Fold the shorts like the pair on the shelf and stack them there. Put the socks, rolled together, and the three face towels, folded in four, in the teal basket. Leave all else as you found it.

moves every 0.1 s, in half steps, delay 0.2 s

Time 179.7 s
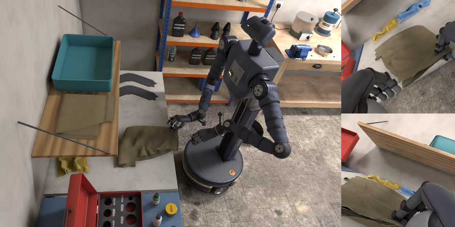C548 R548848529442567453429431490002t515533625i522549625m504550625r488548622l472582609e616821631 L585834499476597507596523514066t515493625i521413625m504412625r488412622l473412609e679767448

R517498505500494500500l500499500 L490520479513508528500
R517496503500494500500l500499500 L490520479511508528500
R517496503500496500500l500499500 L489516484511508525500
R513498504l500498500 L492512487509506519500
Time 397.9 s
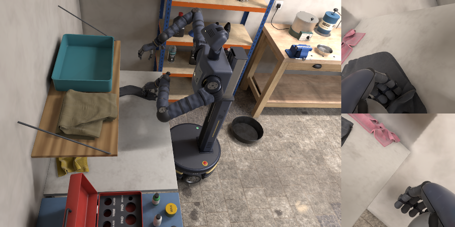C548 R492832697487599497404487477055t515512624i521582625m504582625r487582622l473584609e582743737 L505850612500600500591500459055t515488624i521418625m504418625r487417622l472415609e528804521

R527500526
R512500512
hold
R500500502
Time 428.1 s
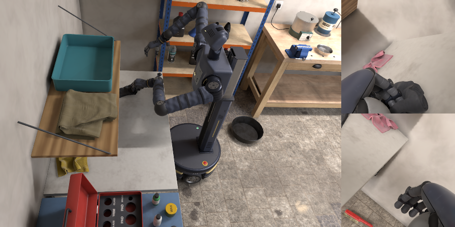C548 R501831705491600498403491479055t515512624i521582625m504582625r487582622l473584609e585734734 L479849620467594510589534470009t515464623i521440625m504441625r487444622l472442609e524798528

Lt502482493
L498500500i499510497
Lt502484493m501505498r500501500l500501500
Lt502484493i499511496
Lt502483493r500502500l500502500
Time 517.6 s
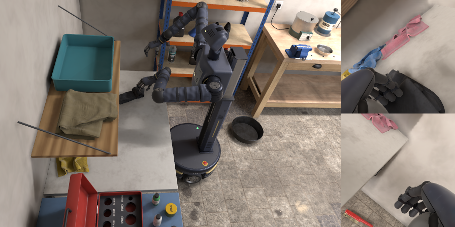C548 R501831705491600498403491479055t515512624i521582625m504582625r487582622l473584609e585734733 L491843615475597494594526522047t515484624i521422626m504422625r488421622l473419609e519789544

L498520498
L498518498
L498514498
L496508499
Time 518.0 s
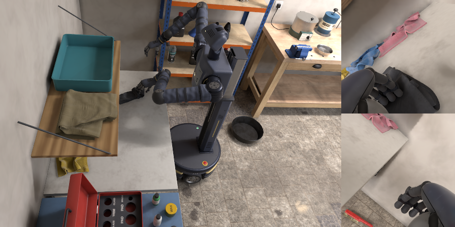C548 R501831705491600498403491479055t515512624i521582625m504582625r487582622l473584609e585734733 L491848615475597494594526522047t515484624i521422626m504422625r488421622l473419609e519792544

hold
hold
hold
hold
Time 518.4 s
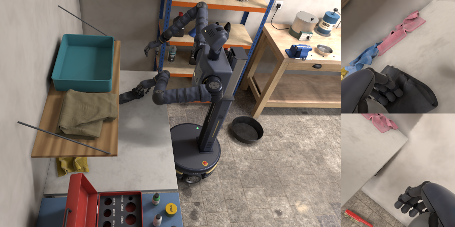C548 R501831705491600498403491479055t515512624i521582625m504582625r487582622l473584609e585734733 L490849615475597494594526522047t515484624i521422626m504422625r488421622l473419609e519792544

L500502500
hold
L500506500500502500500
hold
L498508498500500500500t500501501
hold
Lt501502501
hold
Li500500499
Lm501500501
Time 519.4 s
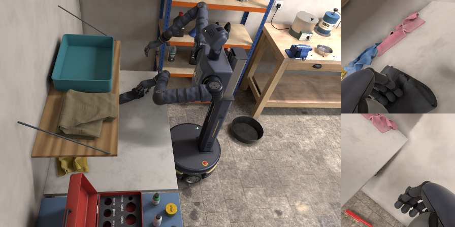C548 R501831705491600498403491479055t515512624i521582625m504582625r487582622l473584609e585734734 L490849615475597494594526521047t515484625i521422625m504422625r488421622l473419609e519793544

hold
Lt501498500i500503500m500503500r500504500l500503500
L495508497t501489500i500511501m500511500r500512500l500511500
L493506497t500488500i500511501m500513500r500512500l500511500
L491504497t500489500i500511501m500511500r500506500l500510500
L493502497t500496499i500503499m500503499r500505499l500506500
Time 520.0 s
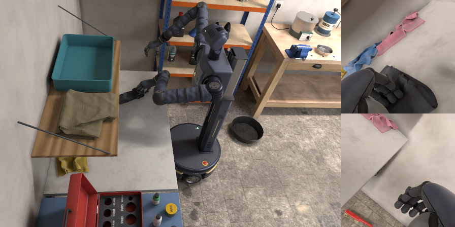C548 R501831705491600498403491479055t515512624i521582625m504582625r487582622l473584609e585734733 L490850614475597494594526521032t515476625i521429626m504430626r488431622l472428609e519793544

L496502499t501491497i500506498m500505498r500507500l500507500
L495504497t501485496i500508497m500506498r500507500l500506500
L493504497
L493504497t500492498
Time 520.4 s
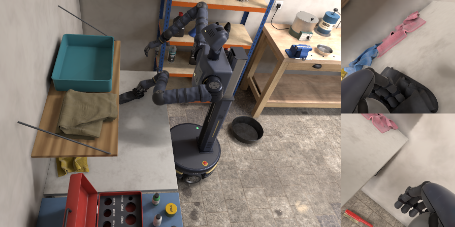C548 R501831705491600498403491479055t515512624i521582625m504582625r487582622l473584609e585734733 L488850614474596494594526521015t516466622i521436624m504436625r488437622l472436609e519792543

L493504497r500502500
L493504497t500499500i500503500m500502500l500501500
Lt500501500i500501500r500502500
L496506499t500502501i500500501l500501500
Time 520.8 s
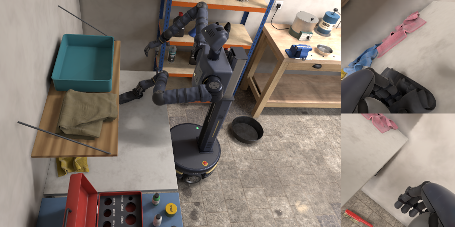C548 R501831705491600498403491479055t515512624i521582625m504582625r487582622l473584609e585734733 L487850614474596494594526521007t516461622i521439624m504438624r488440622l472438609e519792543

L498506498t499503501m500500501r500502500l500501500
Lt499503501i500499501r500501500
Lr500501500l500501500
Lt500502501l500501500
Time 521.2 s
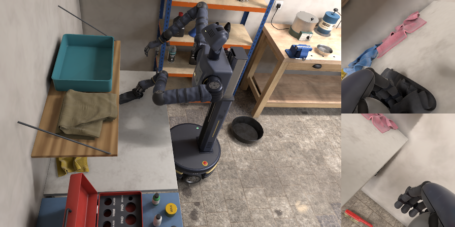C548 R501831705491600498403491479055t515512624i521582625m504582625r487582622l473584609e585734733 L487850614474596494594526521011t516465623i521440624m504439624r488442622l472440609e519792543

Li500498501
Lt500502501
Lr500501500l500501500
Lr500502500
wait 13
L495506497t500498499i500499500m500500501
L493504497t500492498i500503499m500502500
Lt501485495i500506498m500503499
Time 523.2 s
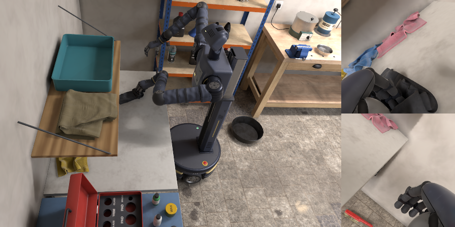C548 R501831705491600498403491479055t515512624i521582625m504582625r487582622l473584609e585734733 L487850614474596494594526521013t516468624i521440625m504440624r488443622l472441609e519792543

Lt501482494i500508498m500504499
Ll501501500
hold
Lt501486495i499508498m500504499r500501500l500502500
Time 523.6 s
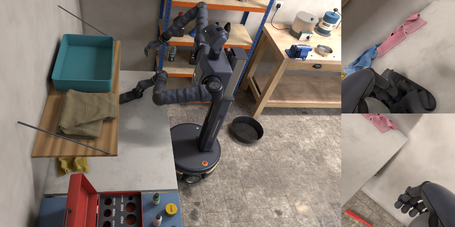C548 R501831705491600498403491479055t515512624i521582625m504582625r487582622l473584609e585734733 L486849614474596494594526521004t516461623i521442624m504442624r488444622l473442609e519792543

hold
Lm500505499r500502500
Lt502485494i500509497l500501500
hold
Lm500505498r500502500l500501500
hold
L500506498
Lt501484494
hold
L500502498
L500498498501498494500l501501500
L497488496502496489500i499509497
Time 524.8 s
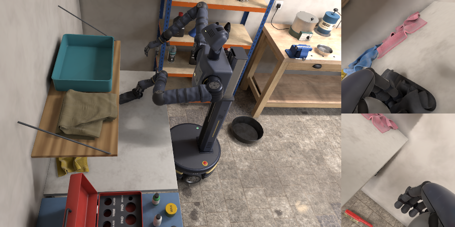C548 R501831705491600498403491479055t515512624i521582625m504582625r487582622l473584609e585734733 L486849614474596494594526521004t516461623i521442625m504443624r487446622l472444609e519792543

L495478497503494485500
L495474497505492483500
L493474497505492483500
L491478497505492483500
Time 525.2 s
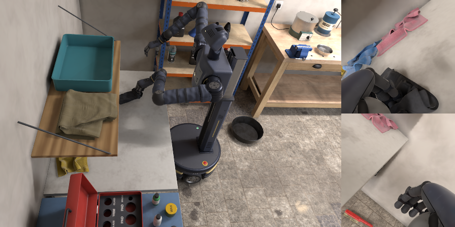C548 R501831705491600498403491479055t515512624i521582625m504582625r487582622l473584609e585734733 L486846613482598495595518525003t515461623i521442625m504443624r487446622l473445609e519791542

L491482496505492481500
L489484494507492481500e499488492
L486484490507492481500
L482486489507492481500m501505499
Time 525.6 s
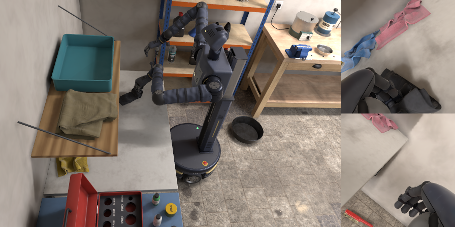C548 R501831705491600498403491479055t515512624i521582625m504582625r487582622l473584609e585734733 L485842613496600498595504531003t515461623i521442625m504443624r487446622l473445609e519789540

L482488491509492480500
L482492491509492480500
L482496489507492481500t502483494i500510497m500505498r500501499
L479500487509492480500
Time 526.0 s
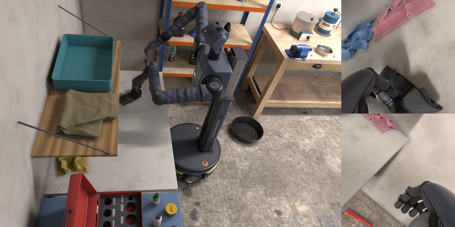C548 R501831705491600498403491479055t515512624i521582625m504582625r487582622l473584609e585734734 L481839611511599504592488536003t515462623i521443625m505444625r487446622l473445609e519788539

L479502487511492480500l500501500
L479502485511490480500t502482493i499510496m500506498r500502500
L477504486509490480500
L477504486507492482500l500501500
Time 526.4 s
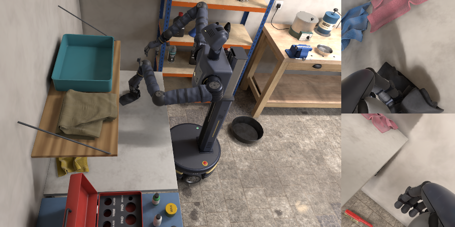C548 R501831705491600498403491479055t515512624i521582625m504582625r487582622l473584609e585734734 L478839609525596512587472540003t516462624i521443625m504444625r487447621l473446609e519789538

L479506487508492486500
L484508489506492489500
L486514488504492491500
L484518491503494495500
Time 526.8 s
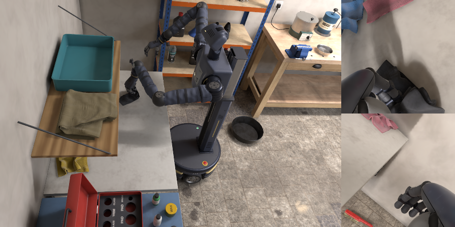C548 R501831705491600498403491479055t515512624i521582625m504582625r487582622l473584609e585734734 L473840606536591520580459544003t515462624i521443625m504444625r487448622l473447609e519790539

L486522492503494495500
L491520494
L495514495
L498508498
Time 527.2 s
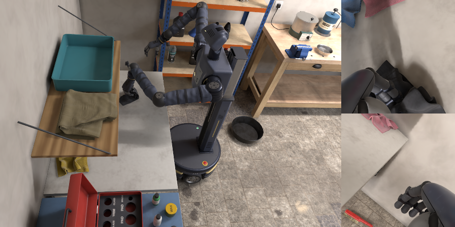C548 R501831705491600498403491479055t515512624i521582625m504582625r487582622l473584609e585734734 L471844604539589524576454547003t515462624i521443625m504444625r487448622l473447609e520792540

hold
hold
hold
hold
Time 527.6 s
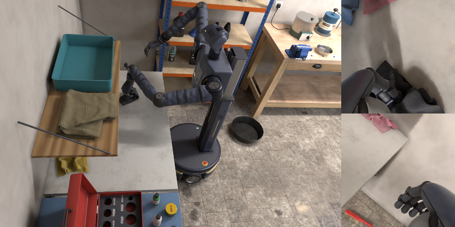C548 R501831705491600498403491479055t515512624i521582625m504582625r487582622l473584609e585734734 L470845604539589524576455547003t515462624i521443625m504444625r487449622l473447609e520793540

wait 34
L500500500498498502500
L500500500497498505500
L502500500494500509500
L502500502492500514500
L502500502491500516500e497488496
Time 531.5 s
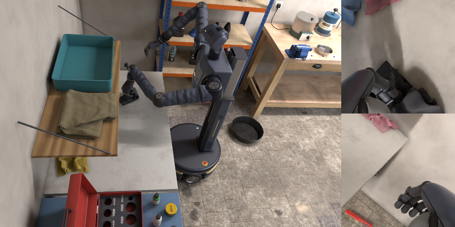C548 R501831705491600498403491479055t515512624i521582625m504582625r487582622l473584609e585734734 L470845604535591521577459548003t515462624i521443625m504444625r487449622l473447609e520793539

L504500501491500516500
L502500502492500514500
L500500500495500507500
L500500500
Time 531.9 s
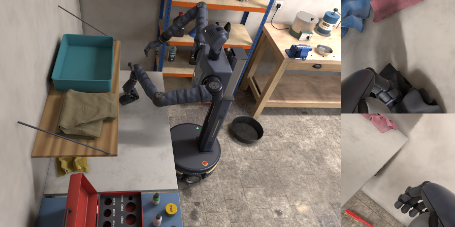C548 R501831705491600498403491479055t515512624i521582625m504582625r487582622l473584609e585734733 L470846604525596516581471550003t515462624i521443625m504444626r487449622l473447609e519791539

hold
L500502500500500500500
hold
L500500500
hold
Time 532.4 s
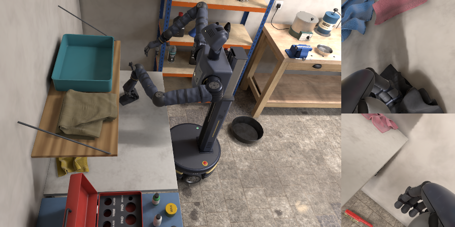C548 R501831705491600498403491479055t515512624i521582625m504582625r487582622l473584609e585734733 L470846604524596515582472551003t515462624i521443625m504444626r487449622l473447609e519791539

hold
L502500500t502486495i500507498m500503498r500498500l499497500
L504500501t501500499i500497500m500494500r500491500l499490501
L504500501t500513501i500488501m500487500r500487500l499482500
L505498503t500516501i500486500m500486500r500483500l500484500
Lt499517501i500488500m500489500l501490499
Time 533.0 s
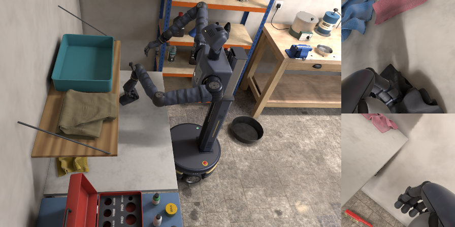C548 R501831705491600498403491479055t515512624i521582625m504582625r487582622l473584609e585734734 L471846604524596515581472551006t515462623i521441625m504441625r487444622l472441610e519791539

L503498504i500495500m500495500r500492500l501495499
L504498501t500503500i500499500m500499500
L504498501t500499500l500498500
L504498501
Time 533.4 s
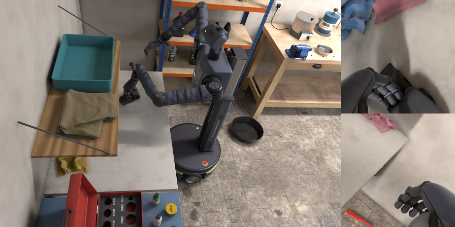C548 R501831705491600498403491479055t515512624i521582625m504582625r487582622l473584609e585734734 L471845605524596514581472551036t515479624i521428626m504428626r487429622l472427609e519791539

hold
L503500504
L505500503
hold
